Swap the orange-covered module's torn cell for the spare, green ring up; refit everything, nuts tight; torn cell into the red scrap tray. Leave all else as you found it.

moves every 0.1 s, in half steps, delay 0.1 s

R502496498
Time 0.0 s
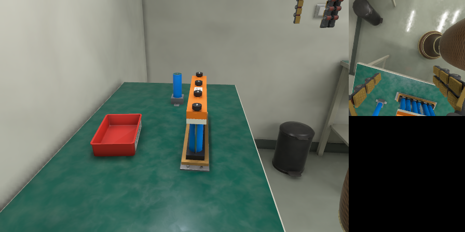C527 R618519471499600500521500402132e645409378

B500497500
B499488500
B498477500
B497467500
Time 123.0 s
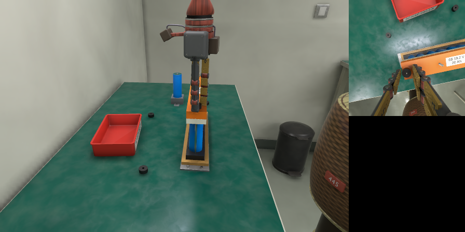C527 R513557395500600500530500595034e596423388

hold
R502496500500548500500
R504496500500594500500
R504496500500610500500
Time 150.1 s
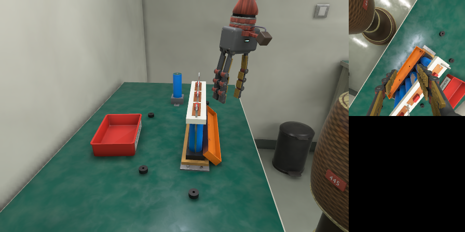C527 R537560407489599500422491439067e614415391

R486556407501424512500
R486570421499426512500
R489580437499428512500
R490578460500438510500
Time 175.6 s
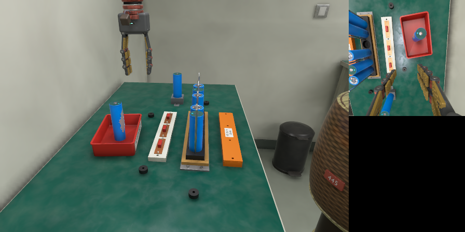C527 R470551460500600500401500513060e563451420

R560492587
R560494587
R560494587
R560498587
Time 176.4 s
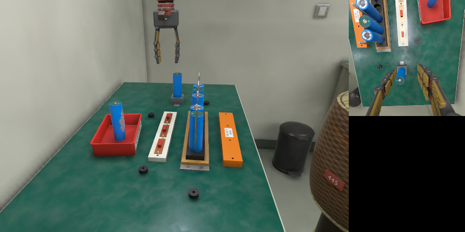C527 R496553501500600500401500513060e575450438

R543528560
R530532539
R517534521
R508524506
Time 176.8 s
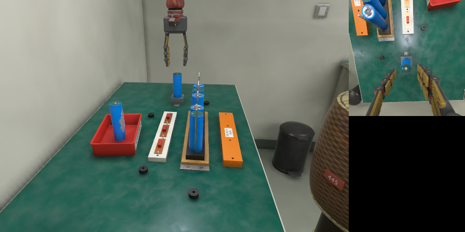C527 R502561509500600500401500513060e577454444

R504508500
Re490506510
hold
hold
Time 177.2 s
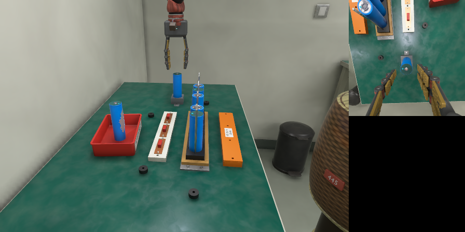C527 R502561509500600500401500513060e576454445

hold
R504516498
R506536498
R506550498
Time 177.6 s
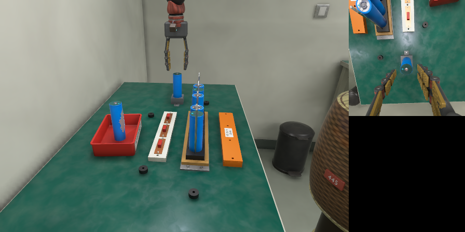C527 R502566509500600500401500513060e576456445

R504550500
R504542498
R502528498500500502468
R502512498
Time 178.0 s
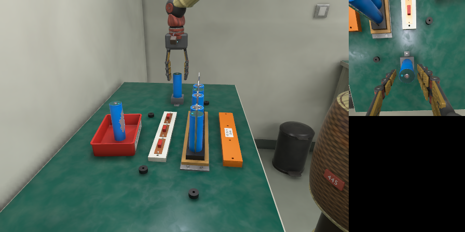C527 R502575510500600500401500513060e574460447

R504504498
hold
hold
Re488508507
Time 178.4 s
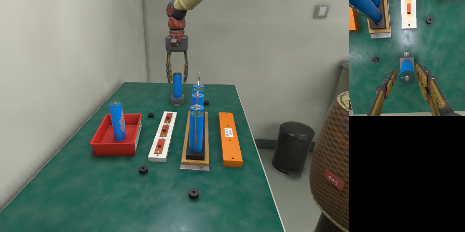C527 R502576510500600500401500513046e574461447

hold
hold
hold
R502482498
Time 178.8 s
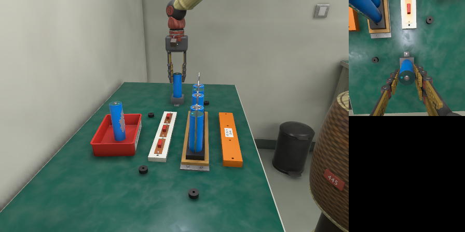C527 R502576510500600500401500513039e574460447

R502466498
R502444498
R504426496
R504408492
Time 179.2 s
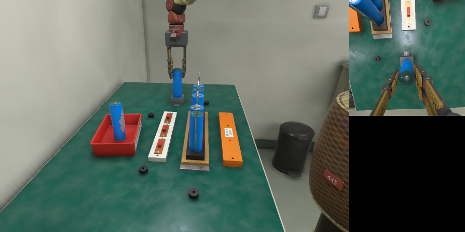C527 R502567509500600500401500513038e576456445

R505398488
R505392478
R507392468
R510396454
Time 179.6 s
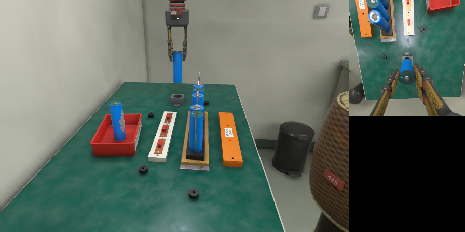C527 R503546505499600500401499513038e581445440

R513404443
R513412431
R516422421
R518434411
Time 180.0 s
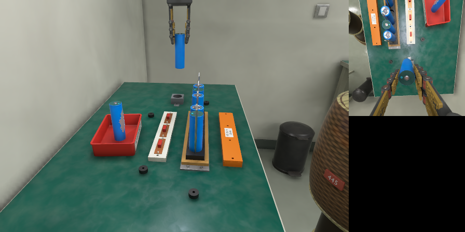C527 R506528491499600501401499513038e588432429

R520444405
R520454401
R521464399
R521474395
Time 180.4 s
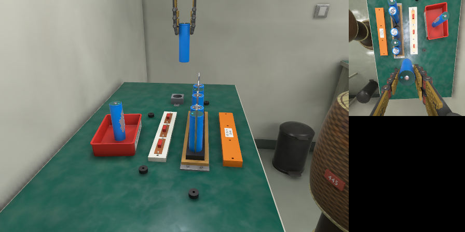C527 R509519470499600501401499513038e596421416

R521480393
R521486393
R521490393
R521498395
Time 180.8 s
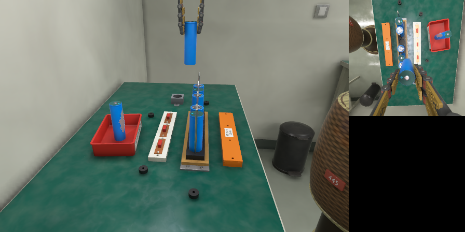C527 R514517444499600501401499513038e604414404

R521508399
R518522415
R513530435
R510536460
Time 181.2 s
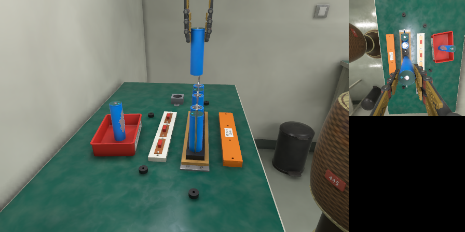C527 R517522429500600500401500513038e608411397

R507532482
R504516494
Re484496503
hold
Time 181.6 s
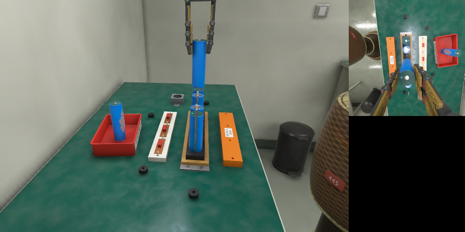C527 R517527427500600500401500513038e607412397

hold
R504512498
R504532500
R504552500
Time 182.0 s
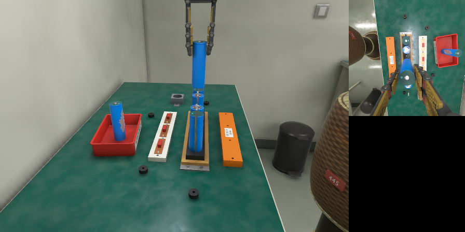C527 R517533427500600500401500513038e605413397

R502562498
R502570496
R504574496
R504574498
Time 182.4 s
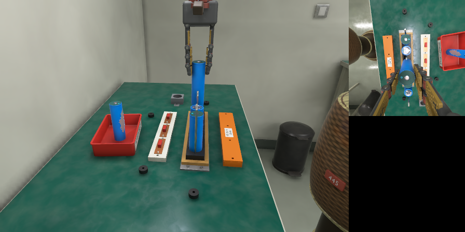C527 R517550427500600500401500513038e598417400

R504572498
R504564498
R504556498
R502540498
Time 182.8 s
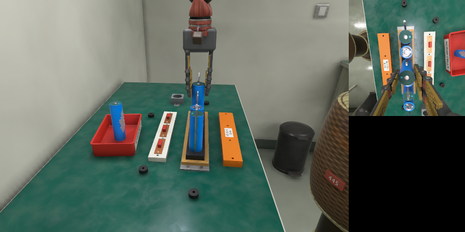C527 R517563427500600500401500513038e591423402

R504528498
R504514498
R504508498
R502506498
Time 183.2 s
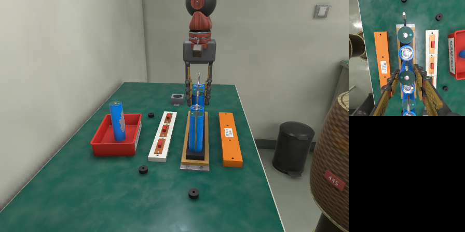C527 R517569427500600500401500513038e588425403

R502506498
R502502498
hold
hold
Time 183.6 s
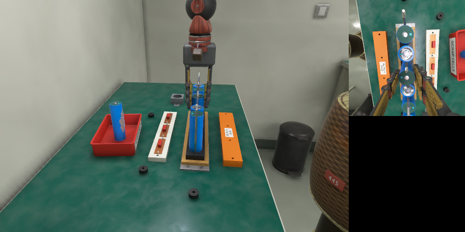C527 R517571427500600500401500513038e587426403

hold
R504500498
R502508500
R502512500
R502512498500500498522
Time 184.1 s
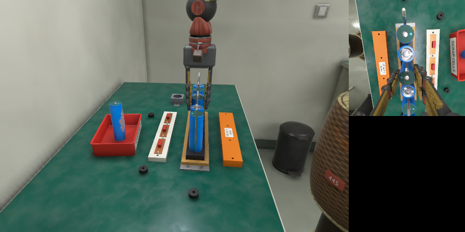C527 R517573427500600500401500513038e586427404

R504506498
hold
hold
hold
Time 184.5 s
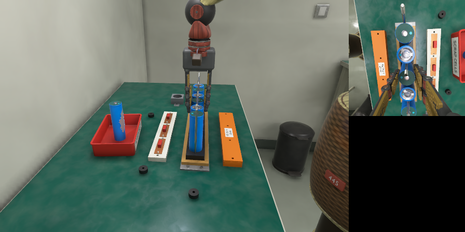C527 R517574427500600500401500513043e585428404

hold
hold
hold
hold
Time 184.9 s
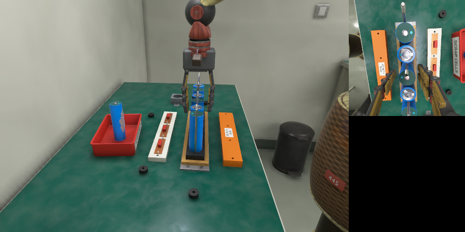C527 R517574427500600500401500513060e585428404

hold
R502478498
R502456498
R502436498
R502424498500500500510
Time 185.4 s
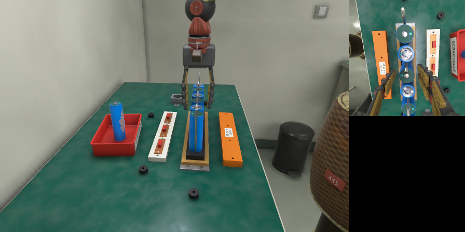C527 R517567427500600500401500513060e589424403

R500408500
R492400504
R467412511500500500500
R437434519
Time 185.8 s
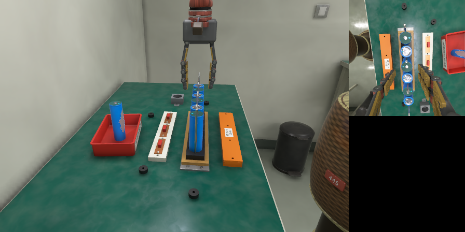C527 R515549427499600500401499513070e596418400

R415472526
R409508530
R425550525
R449578518
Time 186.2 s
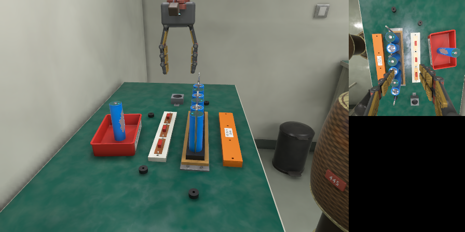C527 R496548434501600500401501513070e583427405

R471596511
R482600505
R488602503
R492600502
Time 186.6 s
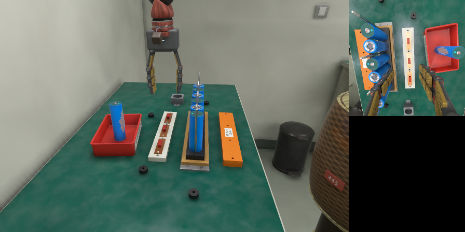C527 R490569436501600500401501513070e571439409

R498592500
R500576500
R504558498
R504542498
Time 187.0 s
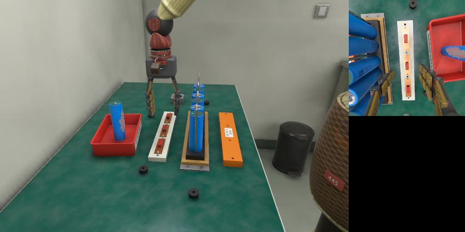C527 R489585436501600500401501513070e565448411

R502520498
hold
hold
hold
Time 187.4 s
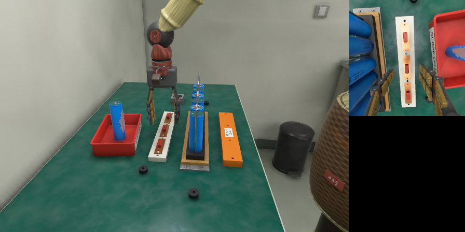C527 R489590436500600500401500513070e564450411

R502514498
R502530498
R504540498
R502534498
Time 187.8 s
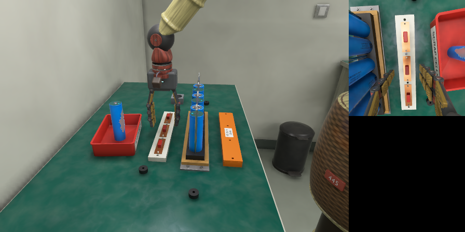C527 R489595436500600500401500513070e561454412

R502528498
R502518498
R502508498
hold
